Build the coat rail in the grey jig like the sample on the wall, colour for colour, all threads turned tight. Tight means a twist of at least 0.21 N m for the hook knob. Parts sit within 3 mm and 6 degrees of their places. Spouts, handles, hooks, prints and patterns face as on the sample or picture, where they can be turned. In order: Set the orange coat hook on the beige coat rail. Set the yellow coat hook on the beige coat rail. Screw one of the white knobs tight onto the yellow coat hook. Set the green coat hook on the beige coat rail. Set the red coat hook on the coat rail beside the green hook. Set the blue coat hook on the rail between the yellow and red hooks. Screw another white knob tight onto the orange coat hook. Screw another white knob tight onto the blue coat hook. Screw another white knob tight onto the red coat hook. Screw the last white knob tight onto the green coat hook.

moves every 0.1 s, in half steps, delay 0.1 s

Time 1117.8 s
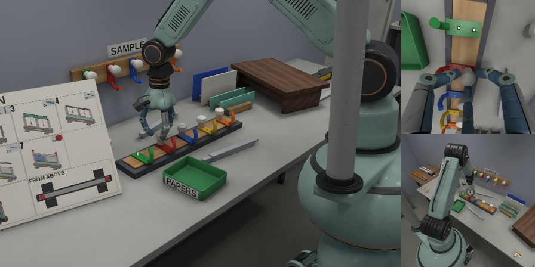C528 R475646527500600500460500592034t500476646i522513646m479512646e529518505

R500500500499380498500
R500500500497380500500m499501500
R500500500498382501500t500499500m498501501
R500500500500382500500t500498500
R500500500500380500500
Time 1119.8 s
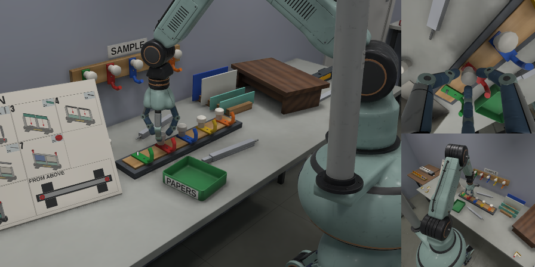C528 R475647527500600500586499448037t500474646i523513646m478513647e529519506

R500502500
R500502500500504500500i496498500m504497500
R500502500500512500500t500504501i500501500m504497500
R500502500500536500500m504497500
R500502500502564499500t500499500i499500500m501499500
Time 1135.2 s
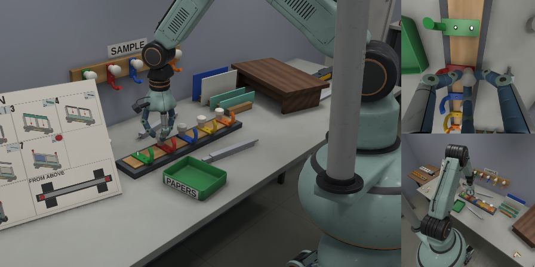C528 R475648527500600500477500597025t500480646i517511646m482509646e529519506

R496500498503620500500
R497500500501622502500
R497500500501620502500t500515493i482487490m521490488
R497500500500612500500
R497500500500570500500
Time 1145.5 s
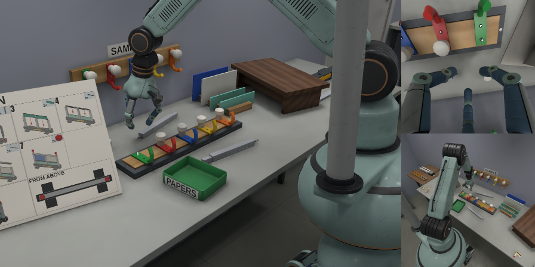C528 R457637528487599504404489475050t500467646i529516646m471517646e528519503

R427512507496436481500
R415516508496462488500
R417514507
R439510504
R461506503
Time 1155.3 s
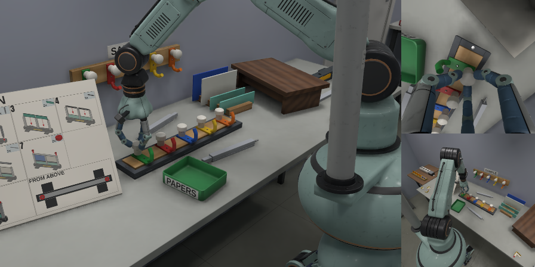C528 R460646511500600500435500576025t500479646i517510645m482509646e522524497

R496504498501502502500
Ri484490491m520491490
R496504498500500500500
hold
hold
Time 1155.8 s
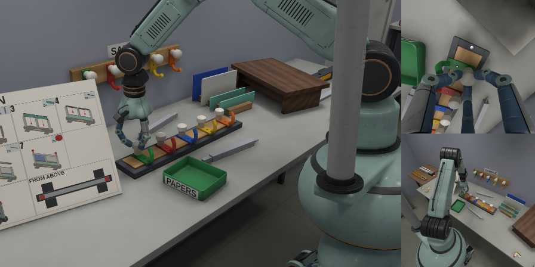C528 R460646510500600500436500577025t500480646i517510645m482509646e522524497

Rt500512495i488492494m516493493
R497502500t500504498i496497498m505498498
R497502500500494500500t500499500i501500500m499500500
R496500498500484500500t500497500i503501500m498501500
R496498498500458500500t500497500i503501500m498502500
R497496500498430501500i502501500
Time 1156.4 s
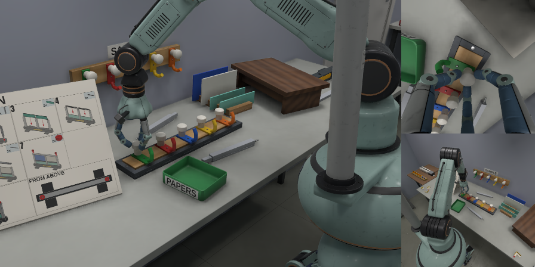C528 R460646510500600500429500571030t500477646i519511645m478510646e522524497

R500496500498408501500
R503498500500396500500
R500500500500392500500
R500500500499390498500i501501500m499501500
R500500500499392498500t500499500
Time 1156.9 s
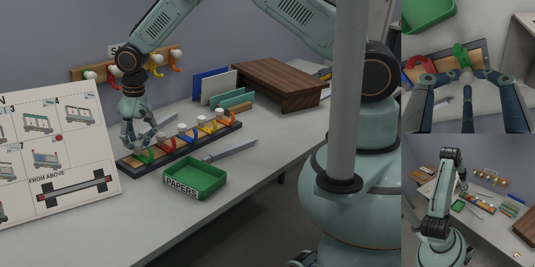C528 R460646510500600500401500488033t500475646i520512646m478511646e522523497

R500500500498392501500
R500500500498390501500
R500500500500390500500i501500501
R500500500500392500500m500501501
R500500500499392498500i501500501
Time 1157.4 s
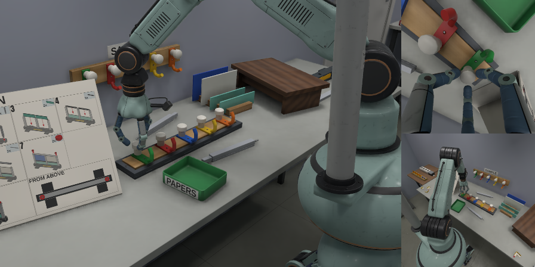C528 R460646510500600500458500409035t500474646i522513646m477512646e522523497

R500500500499392498500m500501500
R500500500498392501500t500499501
R500500500498392501500
R500500500500390500500
R500502500500390500500
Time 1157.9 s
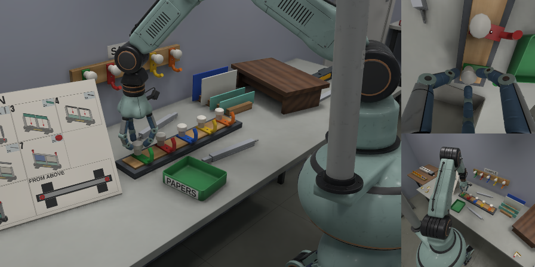C528 R460646510500600500555500417037t500473647i522513647m477513646e522523497

R500504500498400501500
R500502500498436501500
R500500500500476500500
hold
hold
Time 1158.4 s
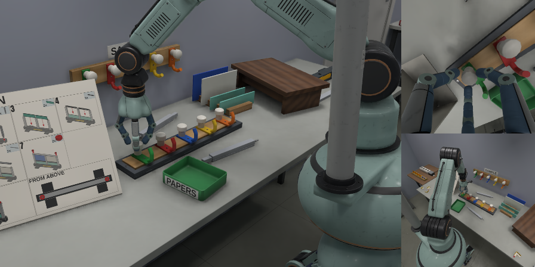C528 R460646510500600500592500462037t500473647i522513647m477513646e522524497

R500502500t500506500i495497500m504498500
R500504500500502500500
R500504500500504500500t500506500i499500500m504498500
R500502500500512500500t500506499m504497500
R500502500500536500500t500501499m504497500
R500502500500564500500t500504499i494497498m503498499
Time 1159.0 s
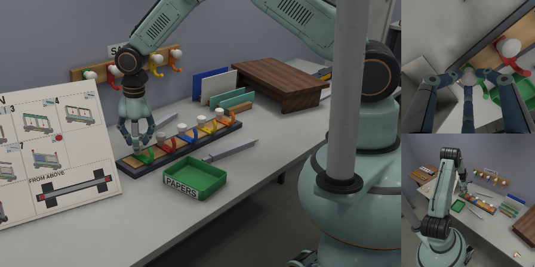C528 R460646510500600500591500458029t500480647i521512647m481511647e522524497

R500500500500588500500t500510496i486492494m510494495
R500500500502604499500t500513494i482490491m513492492
R502500499502610499500t500513494m513492492
R502500499500610500500t500514493i481489490m515491491
R500500500500610500500t500516492i479488489m516491491
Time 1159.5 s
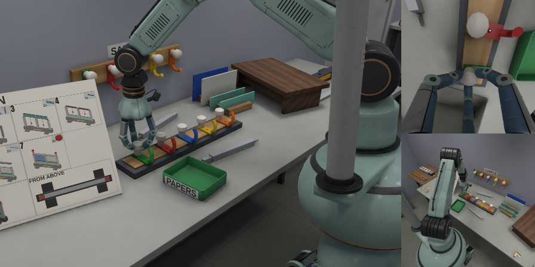C528 R460647510500600500531500405025t500481647i520511647m484510646e522524497

R499500498502610499500t500517492i478488488m517490490
R499500498502612499500
R498500497501612502500
R498500497501610502500
R498500497500610500500
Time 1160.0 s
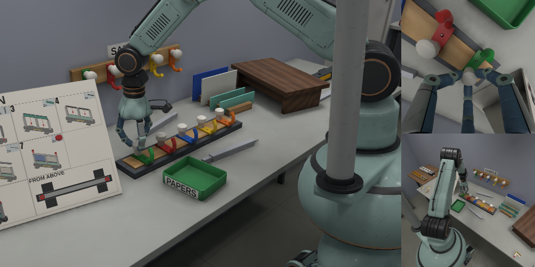C528 R460647511500600500434500425025t500480647i520511646m484509645e522524497

R497500495500610500500
R497500495501612502500
R495500496501612502500i480489489m518493490
R495500496501610502500
R493500497501610502500
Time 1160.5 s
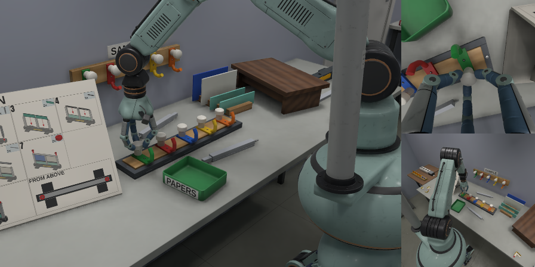C528 R460647511500600500402500519025t500480647i518511646m482508646e522524497

R493500497501604502500i482488490m520493490
R493500497500566500500
hold
hold
R494500499501500502500i483486490
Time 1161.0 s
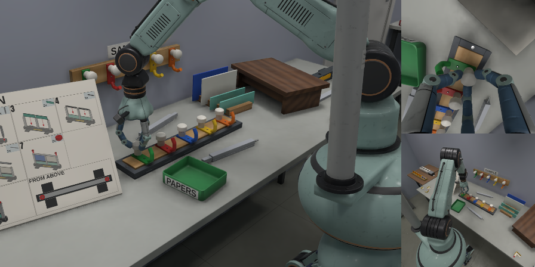C528 R461647510501600500437501578025t500480647i518511646m482509646e522524497

hold
hold
R494498499t500513494i487490493m516495493
Rt500505498i495496498m506498498
R493496497501492502500t500499500i501500500m499500500
R494496499500482500500t500497500i503501500m497502500
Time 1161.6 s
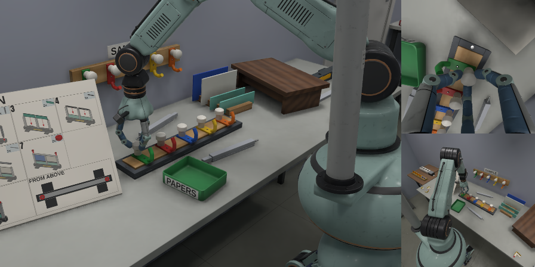C528 R460647510501600500437500578026t500480647i519511647m481509646e522524497

R494496499498456501500t500496500i504502500m497503500
R497496500498428501500i503502500
R500496500500408500500i501501500
R500498500500396500500
R500500500498392501500t500498500
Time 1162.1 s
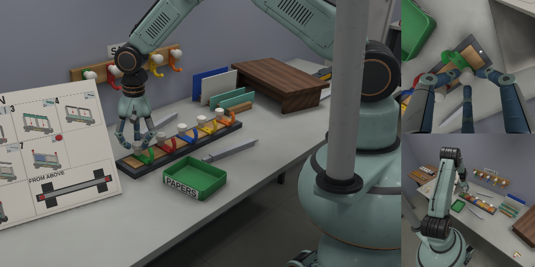C528 R460646510500600500404500529035t500475647i522513646m477512647e522524497

R500500500498392501500
R500500500500392500500
R500500500500388500500i501500500m500501500
R500500500499390498500
R500500500499392498500m500501500
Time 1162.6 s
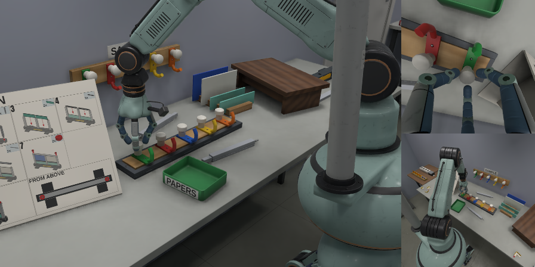C528 R460646510500600500425500434036t500473647i522513646m477512647e522523497

R500500500500390500500
R500500500498390501500
R500500500498392501500
R500500500500390500500
R500500500500390500500
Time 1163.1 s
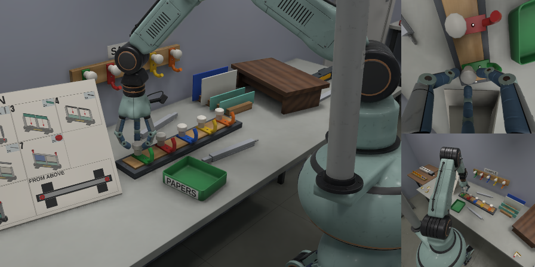C528 R460646510500600500517500402037t500473647i523513646m477513647e522524497

R500500500500390500500
R500502500500392500500
R500504500498398501500
R500502500497438500500
R500500500500478500500
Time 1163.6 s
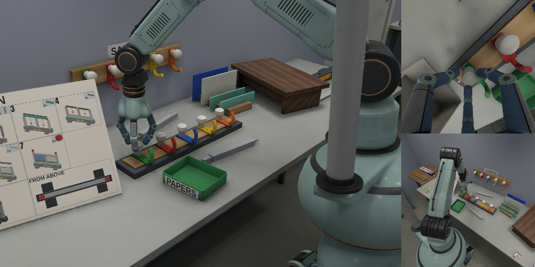C528 R460646510500600500591500458037t500473647i523513646m477513647e522524497

R500500500
hold
Rt500506499i496498500m505498500
R500502500
Rt500506500i496498500m505498500
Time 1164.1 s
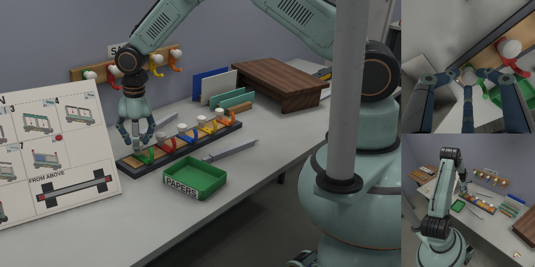C528 R460646510500600500593500462032t500476647i522512647m479512647e522524497

R500502500500504500500t500505500i501500500m505497500
R500502500500512500500t500505500i501500500m500499500
R500504500500536500500t500503498i493497497m505497497
R500504500500564500500t500508496i485492494m512493494
R500502500500588500500t500513493i478489489m519489489
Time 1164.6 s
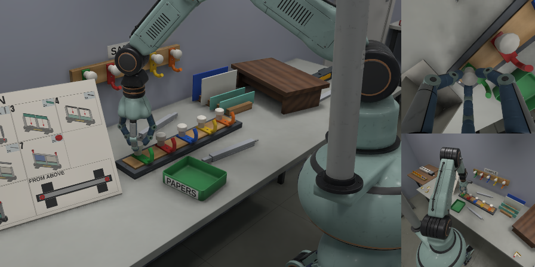C528 R460647510500600500584500445027t500481646i521511646m482511647e522524497

R500500500502602499500t500515492i477489488m520488488
R500500500502608499500t500515493m519489489
R500500500500610500500
R500500497500612500500m519490489
R500500497500610500500
